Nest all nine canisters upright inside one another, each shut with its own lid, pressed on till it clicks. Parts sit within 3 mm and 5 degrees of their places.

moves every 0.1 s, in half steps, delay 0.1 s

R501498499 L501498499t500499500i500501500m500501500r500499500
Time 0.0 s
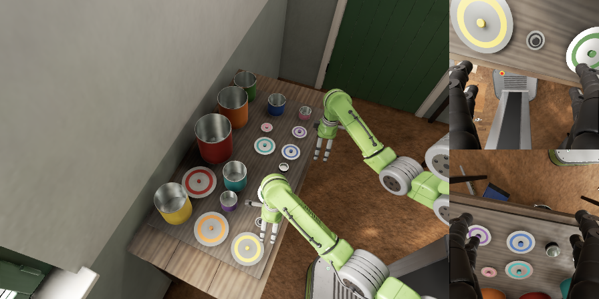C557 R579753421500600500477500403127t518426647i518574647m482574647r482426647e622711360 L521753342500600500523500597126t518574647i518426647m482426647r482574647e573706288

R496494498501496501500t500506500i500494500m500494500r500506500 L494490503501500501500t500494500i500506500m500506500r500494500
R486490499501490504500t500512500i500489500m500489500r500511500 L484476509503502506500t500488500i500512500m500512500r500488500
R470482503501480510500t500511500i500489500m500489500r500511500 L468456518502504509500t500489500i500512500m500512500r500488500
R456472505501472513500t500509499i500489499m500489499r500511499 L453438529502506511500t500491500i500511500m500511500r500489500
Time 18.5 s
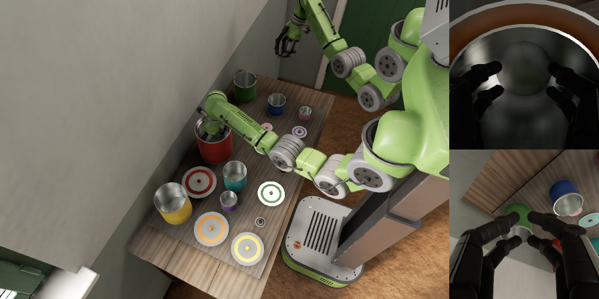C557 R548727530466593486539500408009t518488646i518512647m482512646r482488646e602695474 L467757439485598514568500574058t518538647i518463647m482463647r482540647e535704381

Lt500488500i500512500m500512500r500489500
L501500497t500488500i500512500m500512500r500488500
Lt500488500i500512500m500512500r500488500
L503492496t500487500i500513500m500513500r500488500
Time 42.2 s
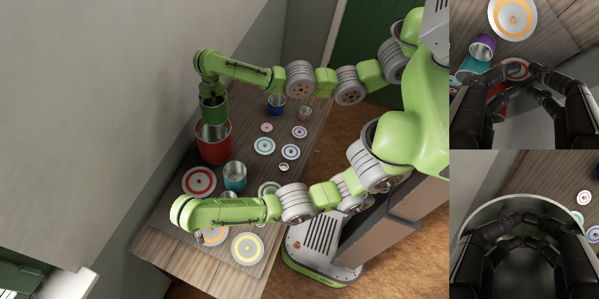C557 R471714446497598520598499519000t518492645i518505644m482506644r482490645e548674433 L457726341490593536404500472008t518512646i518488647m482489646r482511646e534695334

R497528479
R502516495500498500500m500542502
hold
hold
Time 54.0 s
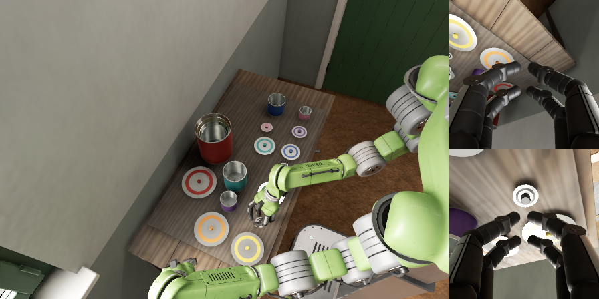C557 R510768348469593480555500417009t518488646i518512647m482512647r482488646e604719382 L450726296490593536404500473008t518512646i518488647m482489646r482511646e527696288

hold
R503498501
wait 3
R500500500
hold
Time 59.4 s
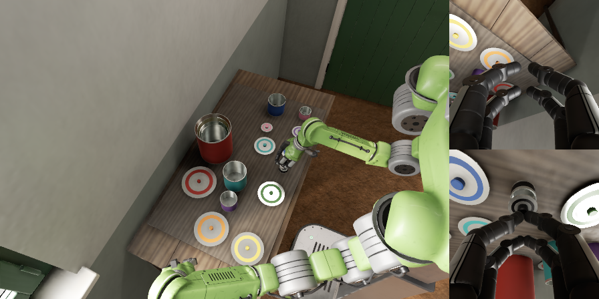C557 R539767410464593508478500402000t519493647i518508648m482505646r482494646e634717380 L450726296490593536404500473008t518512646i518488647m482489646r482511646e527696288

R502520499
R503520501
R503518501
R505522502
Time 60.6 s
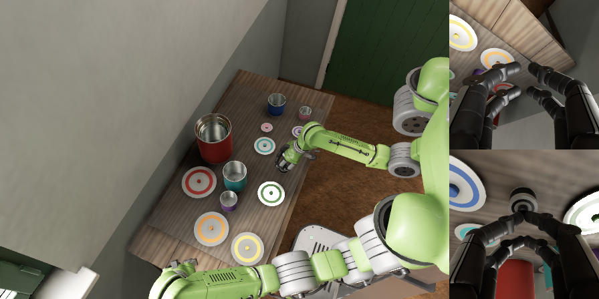C557 R539771410463593509478501402000t518492646i518508647m482504645r482495645e634719380 L450726296490593536404500473008t518512646i518488647m482489646r482511646e527695288

R503494501
R503480501
R496460506t500523487i500466478m500471481r500529482
R487446515t500517491i500474485m500479488r500521488
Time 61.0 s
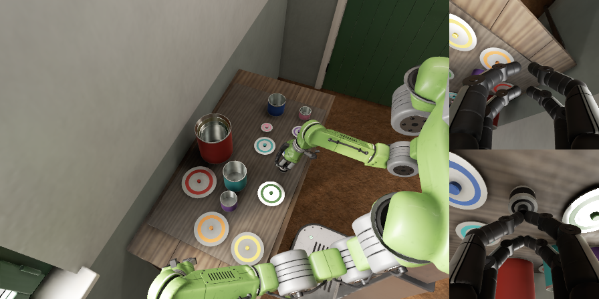C557 R539768410464593508478500402000t518493646i518508647m482504645r482495645e634719380 L450726296490593536404500473008t518512646i518488647m482489646r482511646e527695288

R469442531t500512495i500480490m500485493r500514493
R447448551
R436456569
R439464579
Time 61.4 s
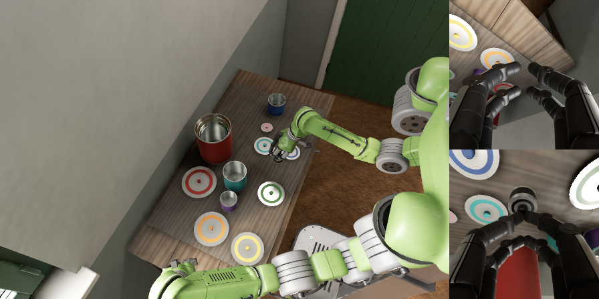C557 R530757418464593508478500402000t518492647i518508647m482505646r482494645e624717383 L450726296490593536404500473008t518512646i518488647m482489646r482511646e527695288

R463468587t500515492i500477487m500481489r500518490
R495468594t500518491i500474485m500478487r500522488
R527470596t500520489i500470482m500475484r500525485
R550474593t501514493i500478489m500483491r500517491
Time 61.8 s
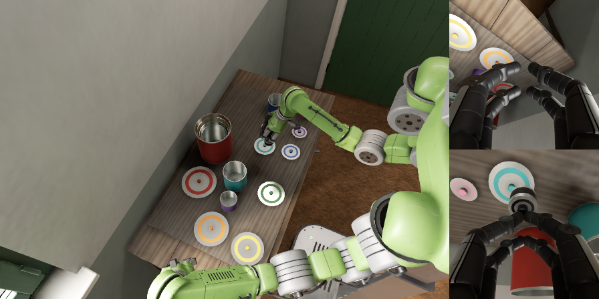C557 R524752434464593508478500402000t518492647i518508647m482505646r482494645e610715390 L450726296490593536404500473008t518512646i518488647m482489646r482511646e527695288

R564478589t501513494i500481490m500485492r500515493
R571480585500502500500
R576484583t500513494
R580486581t500514493i500479489m500483491r500517491
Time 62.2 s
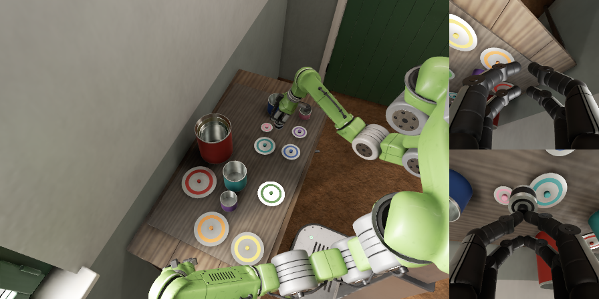C557 R535747452464593508478500402000t519492647i518508647m482505646r482494646e609713395 L450726296490593536404500473008t518512646i518488647m482489646r482511646e527695288

R583490577t500517492i500475486m500480489r500520489
R585496574t500519490i500472483m500476486r500524486
R586504571t500518491i500474485m500478488r500522488
R591518567t500515492i500477487m500482490r500518490
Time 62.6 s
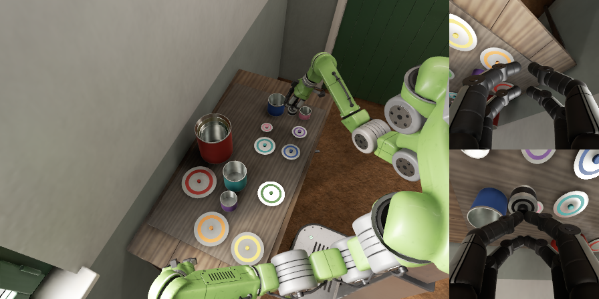C557 R554745470463593508478499402000t519492647i518508647m482505645r482494645e610711400 L450726296490593536404500473008t518512646i518488647m482489646r482511646e527695288

R584530557t500513494i500481490m500485492r500515493
R570540543502500499500t500515492i500477487m500481490r500518490
R550544529t500518491i500474485m500478488r500522488
R527538514t500520489i500470482m500475485r500525485
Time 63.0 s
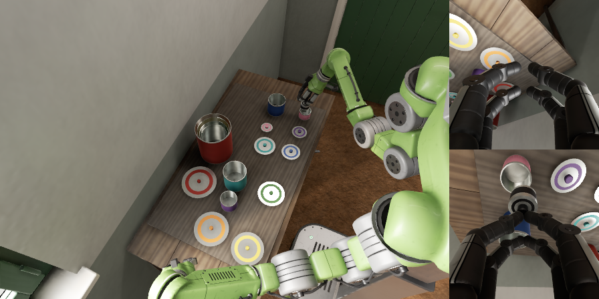C557 R570752481463593508478499402000t519492647i518508647m482505646r482494645e612713404 L450726296490593536404500473008t518512646i518488647m482489646r482511646e527695288

R512524505t500518491i500474485m500478488r500522488
R504512500t500513494i500481490m500485492r500515493
hold
hold
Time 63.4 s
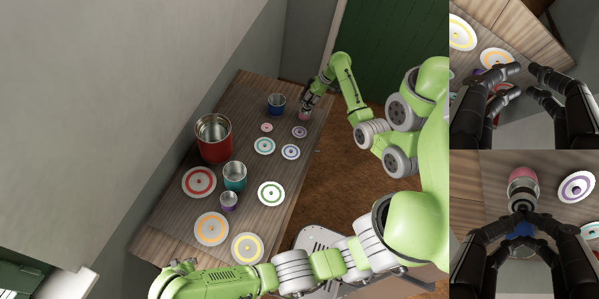C557 R572756483464593508478500402000t519492647i518508647m482505646r482494646e613715405 L450726296490593536404500473008t518512646i518488647m482489646r482511646e527695288

hold
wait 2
R499500498
hold
hold
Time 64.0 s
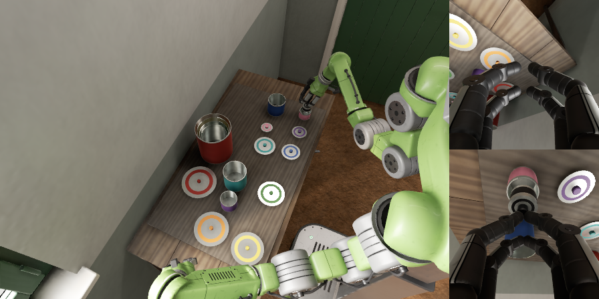C557 R572756483464593508478500402000t519492647i518508647m482505646r482494646e613715404 L450726296490593536404500473008t518512646i518488647m482489646r482511646e527695288

hold
R503510501
R501520502
R500528500
R500530500
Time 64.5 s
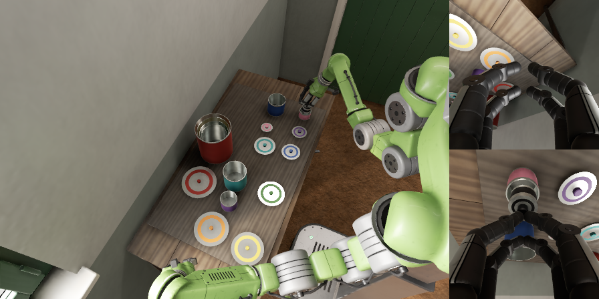C557 R572759483464593508478500402000t519492647i518508647m482505646r482494646e613716404 L450726296490593536404500473008t518512646i518488647m482489646r482511646e527695288

R502538499
R502542499
R504536498
R504524498
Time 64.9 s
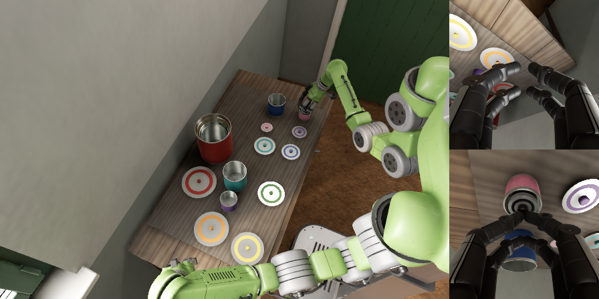C557 R572766483464593508478500402000t519492647i518508647m482505646r482494646e613719404 L450726296490593536404500473008t518512646i518488647m482489646r482511646e527695288

R504516498
R503510496
R503504496t500514493i500479489m500483491r500517491
R502500499t500516492i500475487m500480489r500520489
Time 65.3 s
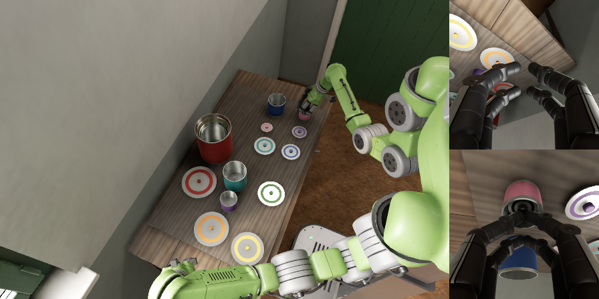C557 R572770483464593509478500402000t519492647i518508647m482505646r482494646e613721403 L450726296490593536404500473008t518512646i518488647m482489646r482511646e527695288

R502500499t500519490i500472483m500476486r500524486
Rt500517491i500474485m500478488r500522488
Rt500513494i500480490m500485493r500515493
hold
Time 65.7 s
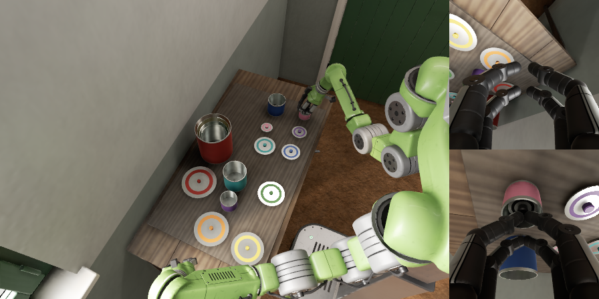C557 R572770482464593508478500402000t518493647i518508647m482505646r482494646e613720403 L450726296490593536404500473008t518512646i518488647m482489646r482511646e527695288

Rt500512494i500481490
R502498499t500508496i500486493m500490495r500510495
Rt500501499i500496497m500499499r500501499
R503496501t500496500i500503499m500506501r500495501
R503496501t500496500i500504500m500506501r500494501
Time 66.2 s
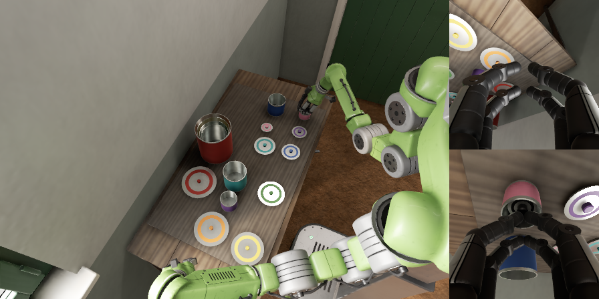C557 R572770482464593508478500402000t518492647i518508647m482506646r482493646e613720403 L450726296490593536404500473008t518512646i518488647m482489646r482511646e527695288

R502496499t500496500i500505500
R502494499t500498500i500503500m500503500
R502488499r500499500
R502482499
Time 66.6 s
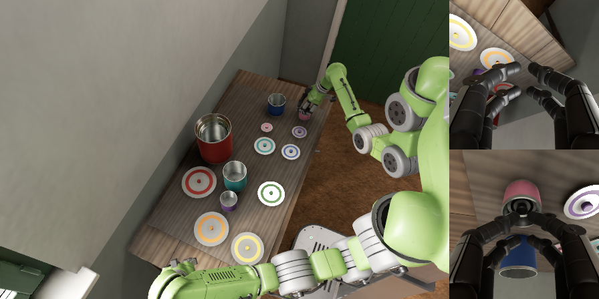C557 R572769482464593508478500402009t518488647i518512646m482511647r482488647e613720403 L450726296490593536404500473008t518512646i518488647m482489646r482511646e527695288

R502480499
R500482500
hold
hold
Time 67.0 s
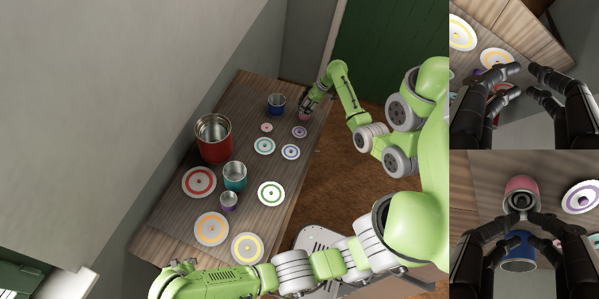C557 R572765482464593508478500402009t518488647i518512646m482512647r482488647e613719403 L450726296490593536404500473008t518512646i518488647m482489646r482511646e527695288

hold
R490490494
R474480484
R453470472
R435466463
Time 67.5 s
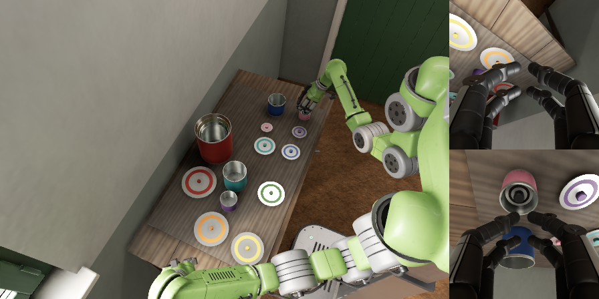C557 R569763481464593508478500402009t518488647i518512646m482512647r482488647e613718403 L450726296490593536404500473008t518512646i518488647m482489646r482511646e527695288

R420472459
R411482459
R407492465
R405500471
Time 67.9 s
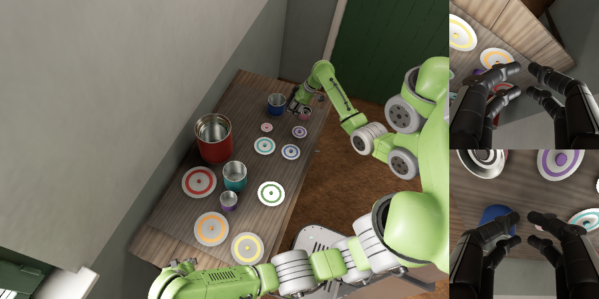C557 R553758473464593509478501403009t518488647i518512646m482512647r482488647e610717401 L450726296490593536404500473008t518512646i518488647m482489646r482511646e527695288

R408514476
R412526479
R429536486
R447542493
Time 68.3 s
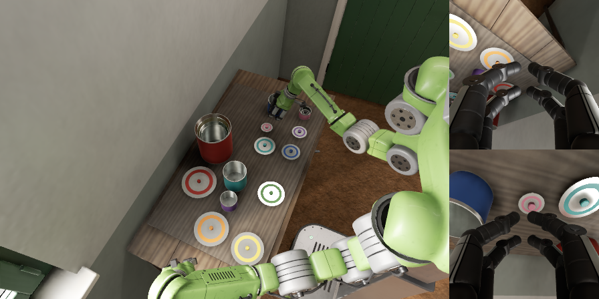C557 R534761468464593508478500402009t518488647i518512646m482512647r482488647e603717404 L450726296490593536404500473008t518512646i518488647m482489646r482511646e527695288

R470538497
R487528497
R497514499
hold
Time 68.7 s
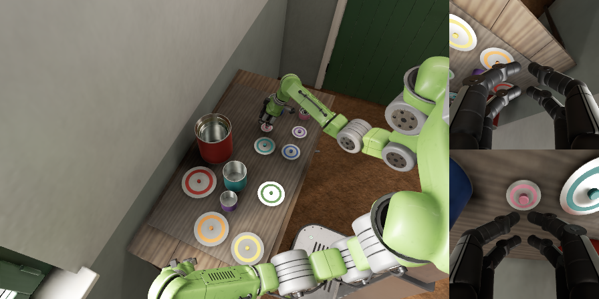C557 R525768467464593508478500402009t518488647i518512646m482512647r482488647e600719405 L450726296490593536404500473008t518512646i518488647m482489646r482511646e527695288

hold
hold
R503512501
R503526501
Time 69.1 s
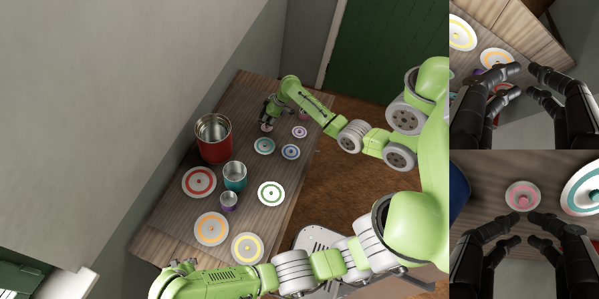C557 R525769467464593508478500402009t518488647i518512646m482512647r482488647e600719405 L450726296490593536404500473008t518512646i518488647m482489646r482511646e527695288

R504530500
R502522499
R502512499
R502506499
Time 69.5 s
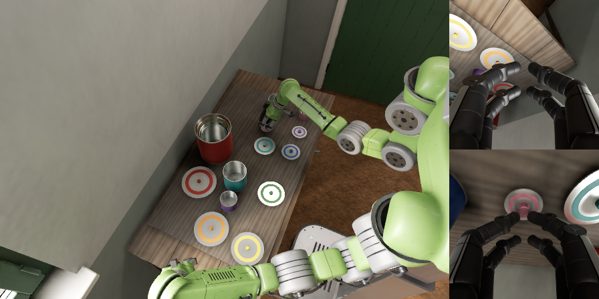C557 R525774467464593508478500402009t518488647i518512646m482512647r482488647e600721405 L450726296490593536404500473008t518512646i518488647m482489646r482511646e527695288

hold
R503500501
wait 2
Rt500503500i500498500m500497500r500503500
Rt500505500i500496500m500495500r500505500
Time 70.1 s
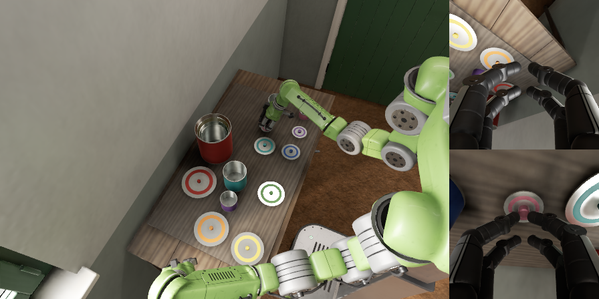C557 R525775467464593508478500402009t518488647i518512646m482512647r482488647e600721405 L450726296490593536404500473008t518512646i518488647m482489646r482511646e527695288

R502500499t500505500i500496500m500495500r500505500
Ri500495500m500495500r500506500
R502500499t500505498i500493497m500494497r500507497
Rt500508496i500488495m500489495r500511495
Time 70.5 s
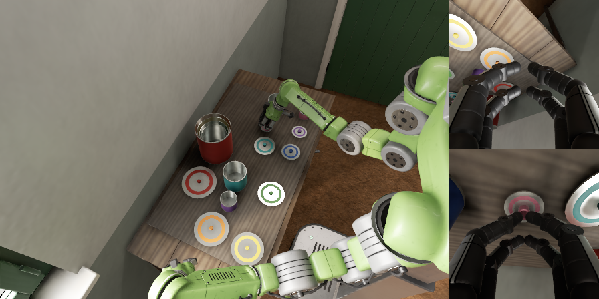C557 R525775467464593508478500402003t518491647i518510647m482507647r482493647e600721405 L450726296490593536404500473008t518512646i518488647m482489646r482511646e527695288

Rt500509496i500488494m500488494r500512494
Rt500509496i500487494m500487494r500512494
Rt500510496i500486494m500486494r500513494
Rt500511495i500484493m500485493r500514493
R503498501t500512495i500483492m500484492r500516492
R503486501t500513494i500482491m500483491r500517491
R504468500i500480490m500482490r500518490
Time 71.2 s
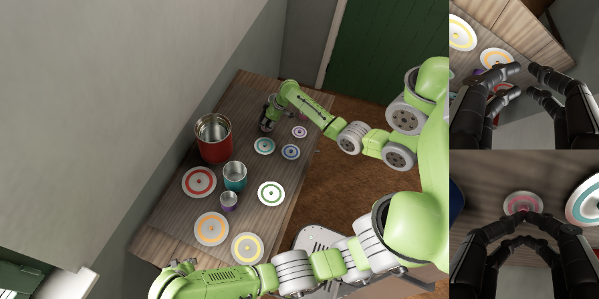C557 R525775467464593508478500402000t518493647i518509647m482505646r482495646e600721405 L450726296490593536404500473008t518512646i518488647m482489646r482511646e527695288

R522448500t500514493i500479489m500481490r500519490
R546436502t500512494i500482491m500484492r500516492
R572436509t500513493i500480490m500482491r500518491
R590442516t500516491i500477487m500479488r500521488
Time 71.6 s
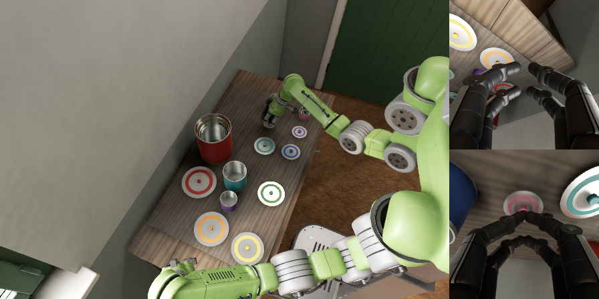C557 R528768467464593509478500402000t518493647i518509647m482505646r482495646e602718404 L450726296490593536404500473008t518512646i518488647m482489646r482511646e527695288

R602456526t500518490i500474485m500476486r500524486
R604468535i500473484m500475485r500525485
R605482542t500519490i500472484m500474485r500526485
R603490545t500520489i500471483m500473484r500527484
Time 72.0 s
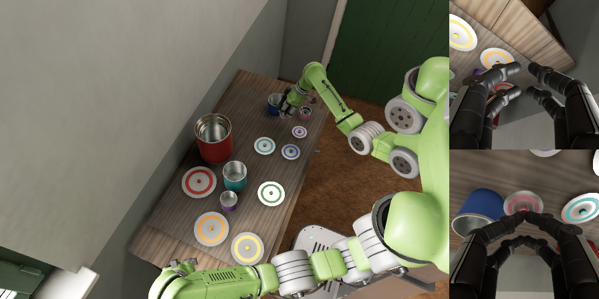C557 R549756472463593509478500402000t518493646i518509647m482505646r482495646e609716401 L450726296490593536404500473008t518512646i518488647m482489646r482511646e527695288

R592506542t500521488i500470482m500472483r500528483
R577516538i500469481m500471482r500529482
R555524526
R532522515t500516492i500476487m500479488r500522488
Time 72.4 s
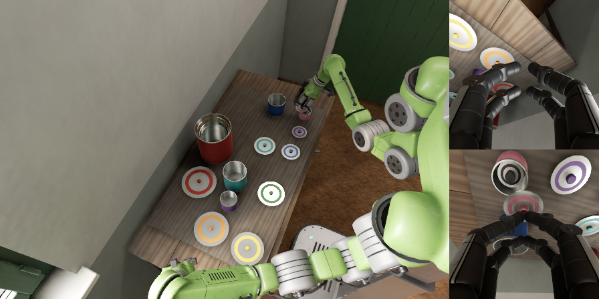C557 R567757480463593508478500402000t518494646i518509647m482505646r482495646e612716403 L450726296490593536404500473008t518512646i518488647m482489646r482511646e527695288

R514514506t500512494i500482491m500485492r500516492
hold
hold
hold
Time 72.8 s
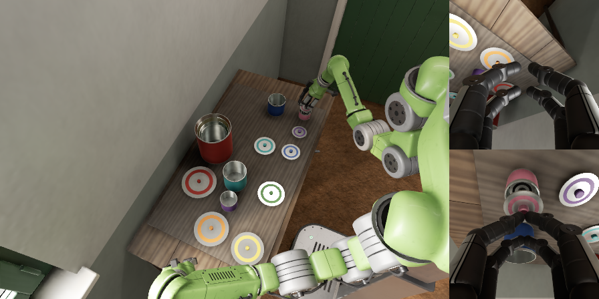C557 R572760483464593508478500402000t518493646i518509647m482505646r482495646e613717404 L450726296490593536404500473008t518512646i518488647m482489646r482511646e527695288

R504508500
R508518503
R508520503
R504516500
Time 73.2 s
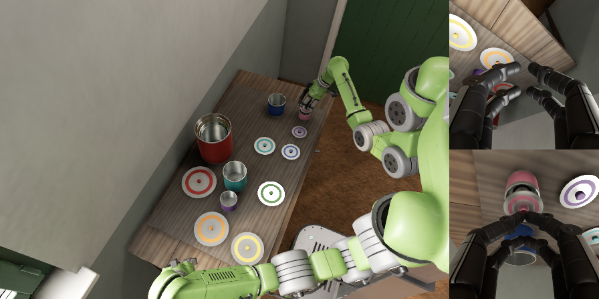C557 R572762483464593508478500402000t518493646i518509647m482505646r482495646e613718404 L450726296490593536404500473008t518512646i518488647m482489646r482511646e527695288

R502516499
R502516499
R502518499
R503518496
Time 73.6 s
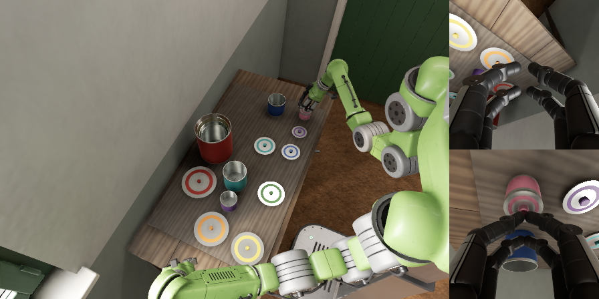C557 R572765483464593508478500402000t518493646i518509647m482505646r482495646e613719404 L450726296490593536404500473008t518512646i518488647m482489646r482511646e527695288

R504526496t500514493i500478489m500480490r500520490
R503532496t500517491i500475486m500477487r500523487
R503530496t500519489i500472483m500474484r500526484
Rt501521488i500468481m500471482r500529481
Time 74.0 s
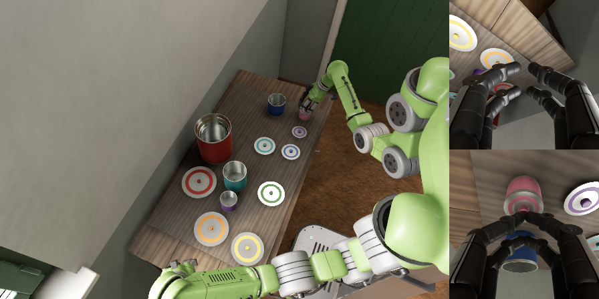C557 R572766483464593510478502403000t518494646i518509647m482505646r482495646e613719404 L450726296490593536404500473008t518512646i518488647m482489646r482511646e527695288

Rt501524486i500465478m500468479r500532478
Rt501525485i500464476m500467477r500533477
R503528496
R503514496
R502500499
